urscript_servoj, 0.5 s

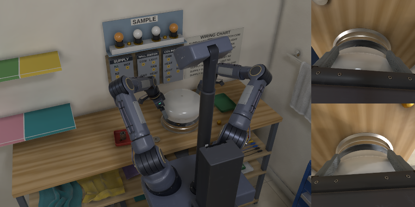R joints 42 42 47 84 -32 69 -80, 516 -271 968, 0 34 -94, -100 0 0, 110. L joints -10 48 18 83 -17 52 -57, 516 -26 967, 0 -33 -94, 100 0 0, 110. Torso joints 533. Base. Camera -819 460 2042, 77 -26 -58, -34 -94 -3
servoj([0.7333, 0.7256, 0.8244, 1.4590, -0.5596, 1.1985, -1.3991]) # right
rq_move(0) # right
servoj([-0.1697, 0.8305, 0.3145, 1.4462, -0.3013, 0.9156, -0.9995]) # left
rq_move(0) # left
set_torso([0.533])
set_base([0.000, 0.000, 0.0000])

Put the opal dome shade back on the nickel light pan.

servoj([0.7266, 0.7712, 0.7970, 1.4898, -0.5816, 1.1279, -1.3892]) # right
servoj([-0.1622, 0.8794, 0.3044, 1.4648, -0.3127, 0.8423, -1.0039]) # left
rq_move(1) # left
set_base([0.000, 0.000, 0.0003])
